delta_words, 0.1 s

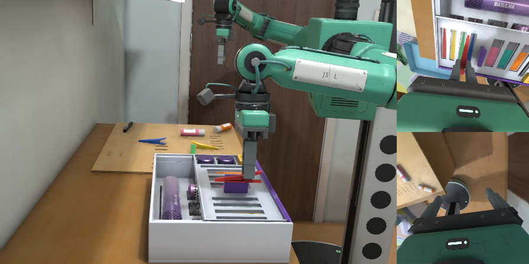R 101 206 1762, 0 100 0, 12 0 99, 110. L 111 306 800, 1 99 -12, -4 12 99, 13. Base. Camera 448, 1 28 96, 100 -5 0

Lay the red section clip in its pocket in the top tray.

R right 0 tipaway 0 L right 5 down 24 near 45 tipnear 1 ccw 1 close 4 B500500500
